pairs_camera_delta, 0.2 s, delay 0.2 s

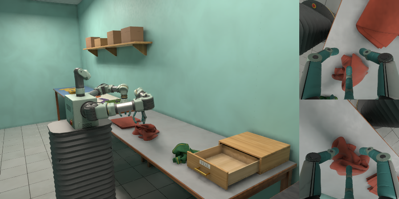R -73 180 1813, 3 98 19, -66 -13 74, 60, tips 0 -38 147, 33 19 147, -33 19 147. L -224 136 2026, 3 98 20, -3 -20 98, 60, tips 0 38 146, 33 -19 147, -33 -19 147. Base. Camera 691, -3 -98 -20

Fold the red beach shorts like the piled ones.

R: position x=-4 y=+19 z=+11 rotation rx=+0.4 ry=-3.0 rz=-0.6 grip=-15 thumb thumb_x=+0 thumb_y=+9 thumb_z=-3 index index_x=-10 index_y=-6 index_z=-3 middle middle_x=+10 middle_y=-6 middle_z=-3 | L: position x=+0 y=+0 z=+0 grip=-1 thumb thumb_x=+0 thumb_y=+0 thumb_z=+0 index index_x=+0 index_y=+0 index_z=+0 middle middle_x=+0 middle_y=+0 middle_z=+0 | base forward=+0 left=+0 turn_left=+0.0
